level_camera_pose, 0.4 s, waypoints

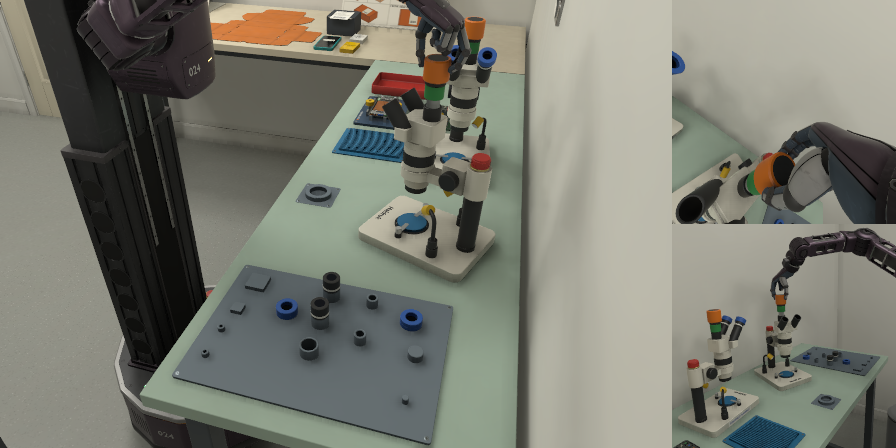R 170 298 866, -2 100 0, 93 2 -38, 37, tips 14 13 105, 19 63 105, 5 64 105, -9 36 47, -18 35 43. Base. Camera 651, 0 59 81, 100 0 0
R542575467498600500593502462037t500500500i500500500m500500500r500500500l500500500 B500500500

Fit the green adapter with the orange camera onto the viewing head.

R542577467498600500592502462022t500519496i499491498m500491498
